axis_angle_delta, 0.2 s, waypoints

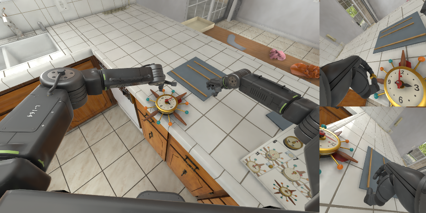R 650 -246 125, 0 0 -100, 92 39 0, 15, tips 14 20 91, 14 58 92, 5 36 62, -9 34 55, -18 32 50. L 635 26 156, 3 0 -100, -100 8 -3, 2, tips 15 -28 90, 15 -49 92, 5 -37 54, -8 -33 49, -17 -32 46. Base. Head 4 53. Camera 129 3 674, 59 4 -80, 6 -100 0

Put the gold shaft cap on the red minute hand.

right position: 0.0 -0.7 0.0; rotation: -0.88 0.42 -0.22 0.3; gripper: 1.5; thumb: 0.0 0.0 0.0; index: -0.1 0.0 -0.1; middle: 0.0 0.0 0.0; ring: 0.0 0.0 0.0; little: 0.0 0.0 0.0
left position: -1.6 -3.1 -5.2; rotation: -0.08 -0.09 -0.99 5.0; gripper: 0.0; thumb: 0.1 -0.6 -0.2; index: 0.1 0.6 -0.3; middle: 0.0 0.0 0.0; ring: 0.0 0.0 0.0; little: 0.0 0.0 0.0
base: 0.0 0.0 0.0
